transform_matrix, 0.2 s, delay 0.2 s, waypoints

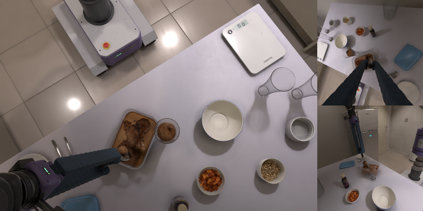R 887 -302 232, 5 27 -96, 19 -95 -26, 21. Camera 945 -158 985, -15 9 -98, 55 84 0
matrix: 0.980 0.193 0.053 0.887 0.172 -0.947 0.272 -0.302 0.102 -0.257 -0.961 0.232; gripper: 0.021

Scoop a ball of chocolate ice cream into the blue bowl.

matrix: 0.976 0.209 0.061 0.882 0.197 -0.966 0.166 -0.286 0.094 -0.150 -0.984 0.234; gripper: 0.000
